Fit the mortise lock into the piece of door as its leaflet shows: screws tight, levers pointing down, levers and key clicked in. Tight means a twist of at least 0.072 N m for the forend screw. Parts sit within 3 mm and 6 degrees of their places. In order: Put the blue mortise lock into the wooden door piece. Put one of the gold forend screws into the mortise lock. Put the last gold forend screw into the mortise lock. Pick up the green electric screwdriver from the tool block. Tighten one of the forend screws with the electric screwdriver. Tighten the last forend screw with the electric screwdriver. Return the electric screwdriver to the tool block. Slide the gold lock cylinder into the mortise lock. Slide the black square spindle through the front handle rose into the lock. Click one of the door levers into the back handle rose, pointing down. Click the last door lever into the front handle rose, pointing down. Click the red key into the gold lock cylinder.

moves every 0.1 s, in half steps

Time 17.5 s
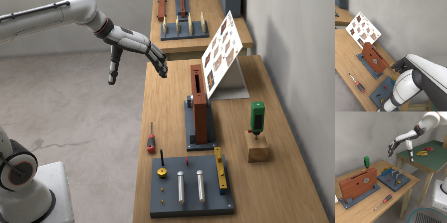C536 R461662530500600500595500531136t521485675i530648677m506649678r482650673l460647646e362598438

R500498497
R500494497
R501482499e500482500
R500464500e500464500
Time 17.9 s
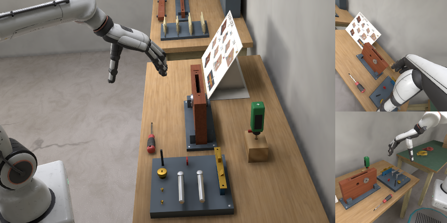C536 R461660530500600500595500531136t521485675i530648677m506649678r482650673l460647646e362597438

R499452499e500456500
R500448497e500458500
R500452497e500460500
R500460497e500460500
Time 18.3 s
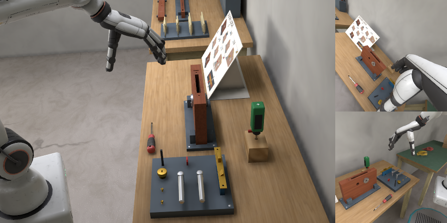C536 R461649530500600500595500531136t521485675i530648677m506649678r482650673l460647646e362588438

R500462500e500460500
R501462499e500460500
R500474497e500460500
R500490497
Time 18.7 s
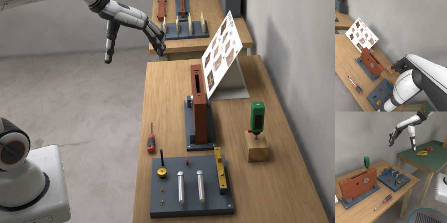C536 R461642530500600500595500531136t521484675i530648677m506649678r482650673l460647646e362579439

hold
hold
hold
hold
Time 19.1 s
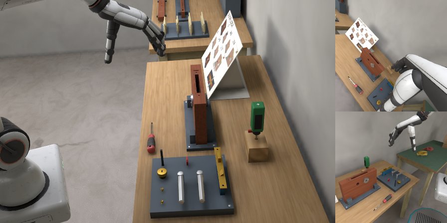C536 R461643530500600500595500531136t521484675i530648677m506649678r482650673l460647646e362578439

B501502498
B505509490
B511522476
B518535461
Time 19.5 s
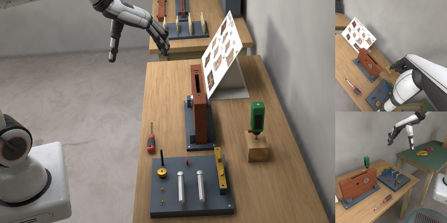C536 R466642531501600501596499527136t521484675i530648677m506649678r482650673l460647646e362578443

B524544451
B527549445
B528551442
B527549444
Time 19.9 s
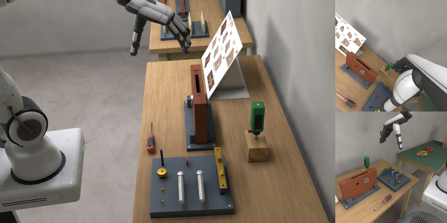C536 R484642537500600500599500510136t521484675i530648677m506649678r482650673l460647646e366578466

B523542453
B517532463
B510520477
hold
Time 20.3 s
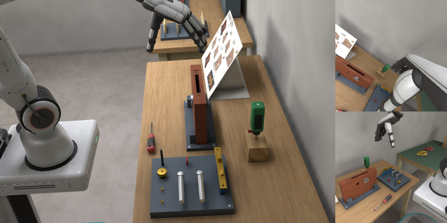C536 R494643539500600500600500501136t521484675i530648677m506649678r482650673l460647646e371578481

hold
hold
hold
hold
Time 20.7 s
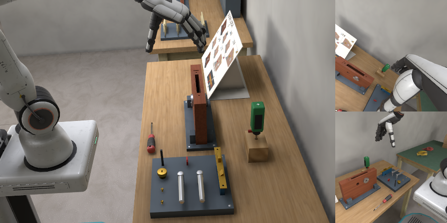C536 R494642538500600500600500501136t521484675i530648677m506649678r482650673l460647646e371578481

hold
hold
hold
Ri499500500m500496500
Ri497500500m500472496r500482502l500495503
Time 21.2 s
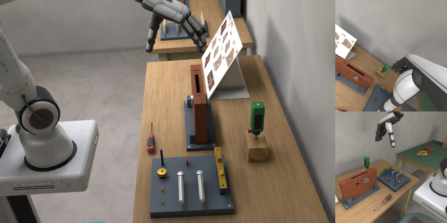C536 R494642538500600500600500501136t521485675i529649677m506646678r482649673l460647646e371578481

Ri494500500m501433475r500445491l503462510
Ri493500499m502422441r502414454l509421491
Rm503447436r504429429l510416450
Rm502480456r502468438l505450434
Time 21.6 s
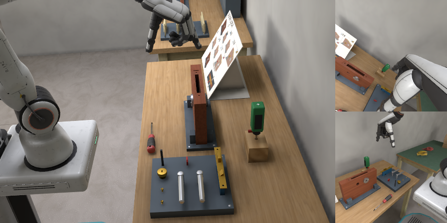C536 R494642538500600500600500501099t521484675i523644678m508565623r484562630l468567636e371578481

Rr501494470l501488450
Rm500499495r501500493l500501483
Rt500501500i500501500r501500494l501502493
R507516493500488500500t500506501i500495500l501501497
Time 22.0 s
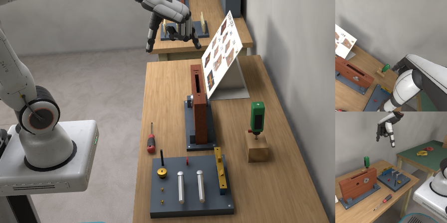C536 R494643538500600500600500502096t522485675i522643678m508562606r486557597l470555586e371578481

R517538483500474500500t500511501i500490500
R527556473500464500500t500515501i500488500
R534566469501462501500t499513501i499489500
R537568466503464500500t499512500i499488500
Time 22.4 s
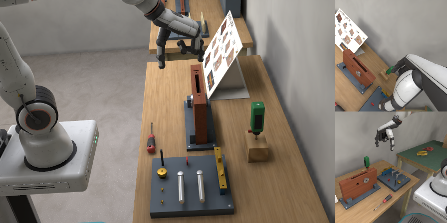C536 R500655533499600499596501528072t521502677i521628678m508562606r486557595l470555585e373578485

R535566468503466497500t500512500i500489500
R531560469503468497500t500510500i500489500
R530560468501470499500t500511500i500489500
R531560466501470499500t500510500i500489500
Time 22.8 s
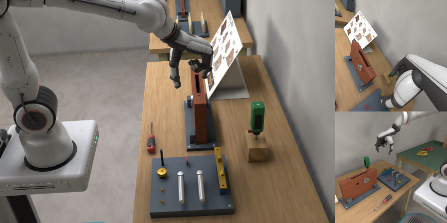C536 R507669527499600500586501551051t521515677i521613678m508562606r486557595l470555585e382576490

R531560466501470499500t500509500i500488500
R531560466501468499500t500510500i500488500
R531564463501466499500t500510500i500494500
R534572458501460499500t500510500i500495500
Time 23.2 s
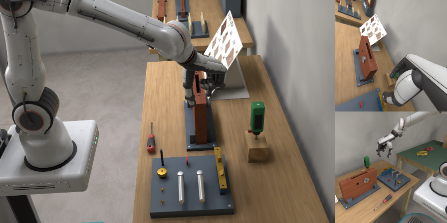C536 R515683519500600500570500571033t521527677i522602678m509561606r486557595l470555585e398577491

R536576453500456497500t501505499i501491498m500501499r500500498l500500499
R537584449500450500500t500499500i499498500m500501500r500500499l501500500
R537588444500444500500t500500499i499499500l501500500
R534592441500440500500t501511498i501491498m500500498r500500498l500501499
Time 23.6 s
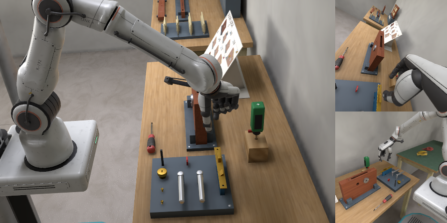C536 R523701508500600500537500593029t521530676i521599678m509562605r486557594l470555584e424584487

R528590446501438499500t500502500i500499500m500500501r499500500l500500501
R519578462501448499500t501508499i501493498m500500498r500500498l500500498
R506560480499468499500t499496501i499507501m500500502r500500501l500500501
R499540493499484499500m500500501
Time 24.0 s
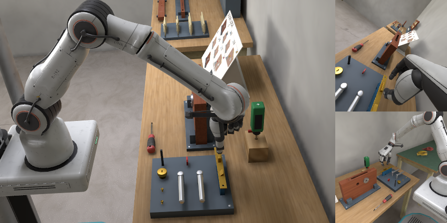C536 R527716501500600501507499600020t522537676i522594677m509562604r486557592l470556583e444597482

R499524499
R500512500
hold
R497498500
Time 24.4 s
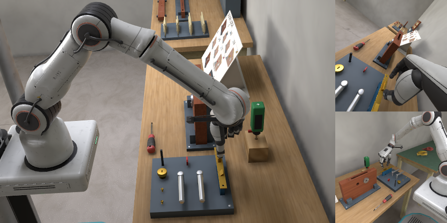C536 R527720501500600500504500600026t521533676i522600678m509562606r486557594l470556585e446599481

hold
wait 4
R496498499
hold
hold
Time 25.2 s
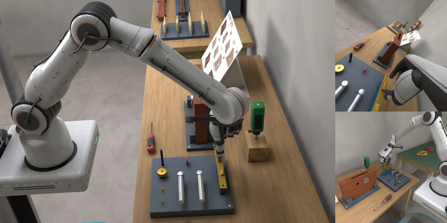C536 R526720501500600500505500600026t521533676i522600678m509562606r486557594l470556585e445598481

hold
R500510500
R499524501
R497532500
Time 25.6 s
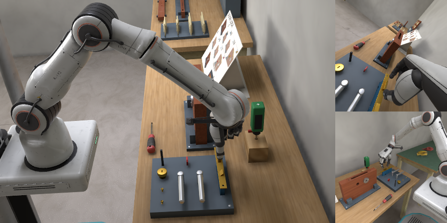C536 R527722501500600500505500600026t521533676i522600678m509562606r486557594l470556585e447599481

R497530500t500503500i500499500
R497524500t500508500i500493500
R497518500t500512500i500489500
R499508499t500511500i500489500
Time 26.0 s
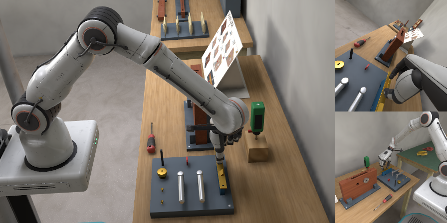C536 R526728501500600500504500600017t521539676i522594678m509562605r486557594l470556585e449602481

Rt500500499i500499500
Rt501510497i501490497m500500497r500500498l501500498
Rt502521493i503479492m500499495r500500496l501500496
Rt503528491i504473490r500500496
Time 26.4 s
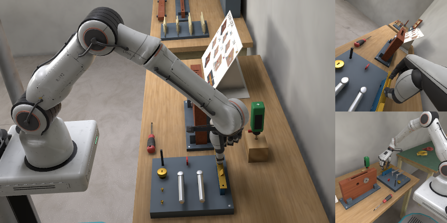C536 R527729501500600500505500600015t521540676i522592678m509562603r486557592l470556583e449602481

R497496500m500500495r500500496l501501496
R497476500t503528491i504473491m500500495r500500496l501501496
R500454500r500500496
R500444500m500500496r500501496l500501497
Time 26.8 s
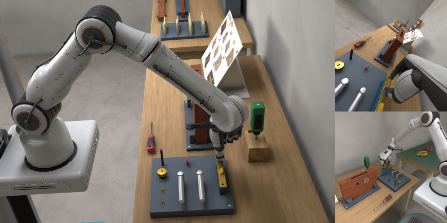C536 R527725501500600500504500600014t521541676i522591677m509561597r486557586l470557578e447600481

R500444503m500500496r500501496l500501497
R501444513
R506440528m500501496r499501497l500501497
R511428557
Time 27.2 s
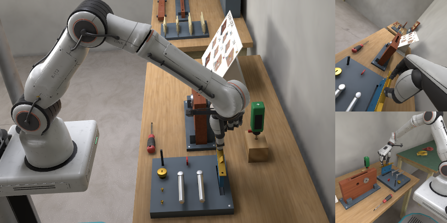C536 R527713504501600501505499600015t522540676i521591677m509562592r486558582l470558574e443596483

R514418582t502529491m500501497r499502498l500501498
R512416598m500502498r500502498
R509420603
R505424608r500502499
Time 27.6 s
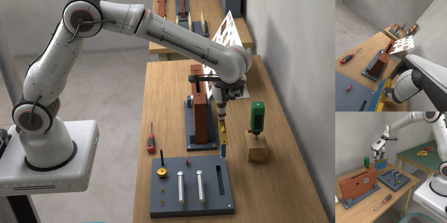C536 R530696525500600500504500600016t522540676i521591677m509564589r486560580l469559573e439592491

R500426607
R492430609503500500500
R487432612
R481438612
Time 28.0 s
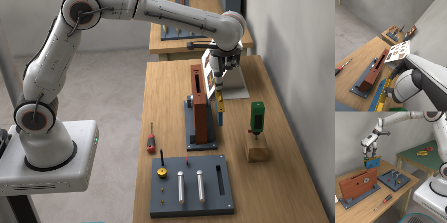C536 R529682549499600501504499600016t522540676i521591677m509564589r486561580l469559572e435591499

R476440612
R467446614504500499500
R457452613
R449462604
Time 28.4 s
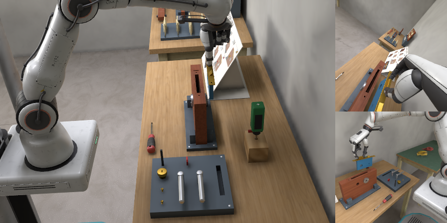C536 R524672571499600502504498600016t521540676i521591677m509564589r486561580l469559572e431589506

R446476593
R454496565
R469510534503500500500
R484516510
